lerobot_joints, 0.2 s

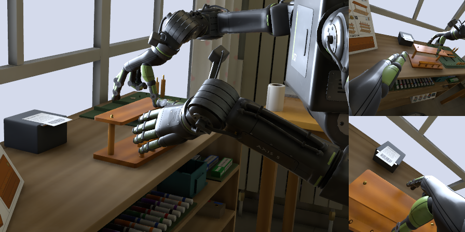R joints 78 42 -83 121 44 -100 100, 470 -159 133, 2 3 -100, 90 -43 1, 96, tips 15 -11 123, 24 106 124, 6 106 126, -10 41 84, -22 43 90. L joints -5 52 10 121 103 -71 21, 336 202 158, -35 -74 -57, -93 37 7, 30, tips 56 -104 74, 27 -144 97, 4 -154 102, -18 -145 97, -40 -123 85. Torso joints 384. Base. Camera 372 1247 469, 0 -97 -26, -100 -1 6
{"right_j1.pos": 77.5, "right_j2.pos": 41.9, "right_j3.pos": -82.7, "right_j4.pos": 121.0, "right_j5.pos": 44.0, "right_j6.pos": -99.7, "right_j7.pos": 99.7, "right_grip.pos": 100, "right_thumb_x.pos": 15.0, "right_thumb_y.pos": -11.3, "right_thumb_z.pos": 123.2, "right_index_x.pos": 23.6, "right_index_y.pos": 105.6, "right_index_z.pos": 124.4, "right_middle_x.pos": 5.8, "right_middle_y.pos": 105.8, "right_middle_z.pos": 125.5, "right_ring_x.pos": -10.3, "right_ring_y.pos": 41.5, "right_ring_z.pos": 83.9, "right_little_x.pos": -22.1, "right_little_y.pos": 42.5, "right_little_z.pos": 90.0, "left_j1.pos": -5.3, "left_j2.pos": 52.0, "left_j3.pos": 10.5, "left_j4.pos": 121.4, "left_j5.pos": 103.3, "left_j6.pos": -71.2, "left_j7.pos": 20.5, "left_grip.pos": 31, "left_thumb_x.pos": 55.5, "left_thumb_y.pos": -103.9, "left_thumb_z.pos": 74.4, "left_index_x.pos": 26.7, "left_index_y.pos": -143.9, "left_index_z.pos": 96.5, "left_middle_x.pos": 4.1, "left_middle_y.pos": -153.8, "left_middle_z.pos": 102.0, "left_ring_x.pos": -17.5, "left_ring_y.pos": -144.9, "left_ring_z.pos": 97.1, "left_little_x.pos": -40.0, "left_little_y.pos": -123.2, "left_little_z.pos": 84.8, "t1.pos": 384.4, "forward.pos": 0.0, "left.pos": 0.0, "turn_left.pos": 0.0}

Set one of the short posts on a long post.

{"right_j1.pos": 77.5, "right_j2.pos": 41.9, "right_j3.pos": -82.7, "right_j4.pos": 121.0, "right_j5.pos": 44.0, "right_j6.pos": -99.7, "right_j7.pos": 99.7, "right_grip.pos": 100, "right_thumb_x.pos": 15.1, "right_thumb_y.pos": -11.3, "right_thumb_z.pos": 123.2, "right_index_x.pos": 23.2, "right_index_y.pos": 105.0, "right_index_z.pos": 124.6, "right_middle_x.pos": 6.0, "right_middle_y.pos": 106.1, "right_middle_z.pos": 125.5, "right_ring_x.pos": -10.1, "right_ring_y.pos": 39.3, "right_ring_z.pos": 70.3, "right_little_x.pos": -21.6, "right_little_y.pos": 38.8, "right_little_z.pos": 62.7, "left_j1.pos": -5.3, "left_j2.pos": 52.0, "left_j3.pos": 10.5, "left_j4.pos": 121.4, "left_j5.pos": 103.3, "left_j6.pos": -71.2, "left_j7.pos": 20.5, "left_grip.pos": 31, "left_thumb_x.pos": 55.7, "left_thumb_y.pos": -103.8, "left_thumb_z.pos": 75.0, "left_index_x.pos": 26.7, "left_index_y.pos": -143.4, "left_index_z.pos": 96.7, "left_middle_x.pos": 4.1, "left_middle_y.pos": -153.8, "left_middle_z.pos": 102.0, "left_ring_x.pos": -17.2, "left_ring_y.pos": -145.2, "left_ring_z.pos": 96.7, "left_little_x.pos": -40.0, "left_little_y.pos": -123.6, "left_little_z.pos": 84.0, "t1.pos": 384.4, "forward.pos": 0.0, "left.pos": 0.1, "turn_left.pos": 0.0}
